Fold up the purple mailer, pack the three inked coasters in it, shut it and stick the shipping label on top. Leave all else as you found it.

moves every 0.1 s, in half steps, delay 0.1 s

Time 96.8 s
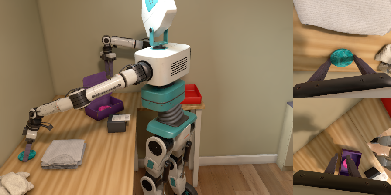C524 R429660711500600500572500431034e502609717 L329716545463592489527500404092e420625530

L506448500
L513422502
L516412504
L514420504
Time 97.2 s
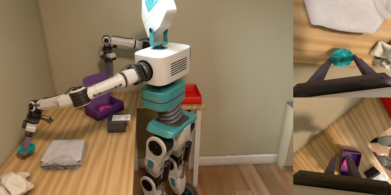C524 R429660711500600500572500430034e502609717 L331703545462592489527500404092e422621525

L507450504
L502478501
hold
hold
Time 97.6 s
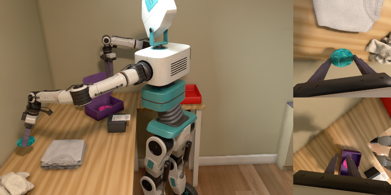C524 R429660711500600500572500431034e502609717 L332694546463592489527500404092e424617522

hold
L518488526500504500500
L537476554500508500500
L552466579500514500500
L563462594502518499500
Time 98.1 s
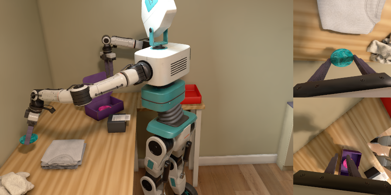C524 R429660711500600500572500431034e502609717 L336691552462592490524500403092e426616520

L567464601502518499500
L569470601500518500500
L570482604499518498500
L571494606499518498500e478502525
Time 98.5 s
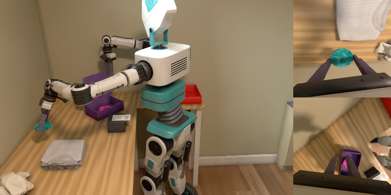C524 R429660711500600500572500431034e502609717 L351684573460592496510500401092e426615519

L571498608502518499500
L571498608502518499500
L573500606501520498500
L571500606500520500500
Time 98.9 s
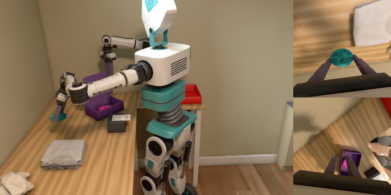C524 R429660711500600500572500431034e502609717 L366683596461592501497500400092e421617526

L571500606500518500500
L573500608500518500500e466514575
L573500608502520499500
L571500606502520499500
